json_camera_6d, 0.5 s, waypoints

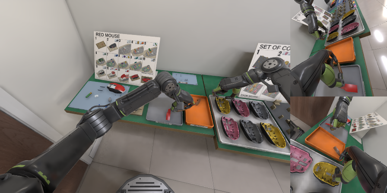R 400 8 608, 1 67 74, -96 -20 19, 17, tips 17 25 106, 17 70 107, 6 43 74, -9 40 66, -21 39 60. L 181 69 583, 0 67 74, -97 18 -17, 23, tips 16 -20 107, 17 -73 107, 6 -44 67, -10 -42 59, -22 -40 54. Base. Head 0 48. Camera 522, 0 -67 -74
{"right": {"position": [0.400, 0.008, 0.608], "rotation": [-0.276, 0.714, -0.644, -0.961, -0.198, 0.192], "gripper": 0.017, "thumb": [0.017, 0.025, 0.106], "index": [0.017, 0.070, 0.107], "middle": [0.006, 0.043, 0.074], "ring": [-0.009, 0.040, 0.066], "little": [-0.021, 0.039, 0.060]}, "left": {"position": [0.181, 0.069, 0.583], "rotation": [0.247, 0.718, -0.651, -0.969, 0.183, -0.166], "gripper": 0.023, "thumb": [0.016, -0.020, 0.107], "index": [0.017, -0.073, 0.107], "middle": [0.006, -0.044, 0.067], "ring": [-0.010, -0.042, 0.059], "little": [-0.022, -0.040, 0.054]}, "base": [0.000, 0.000, 0.000], "head": [-0.002, 0.836]}

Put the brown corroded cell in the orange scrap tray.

{"right": {"position": [0.400, 0.009, 0.608], "rotation": [-0.276, 0.714, -0.643, -0.961, -0.198, 0.192], "gripper": 0.017, "thumb": [0.017, 0.025, 0.107], "index": [0.017, 0.070, 0.108], "middle": [0.006, 0.043, 0.073], "ring": [-0.010, 0.040, 0.065], "little": [-0.021, 0.039, 0.060]}, "left": {"position": [0.267, 0.089, 0.576], "rotation": [0.400, 0.682, -0.613, -0.916, 0.298, -0.267], "gripper": 0.008, "thumb": [0.015, -0.022, 0.106], "index": [0.018, -0.070, 0.106], "middle": [0.006, -0.044, 0.067], "ring": [-0.010, -0.042, 0.059], "little": [-0.021, -0.040, 0.054]}, "base": [0.000, 0.000, 0.000], "head": [-0.005, 0.834]}
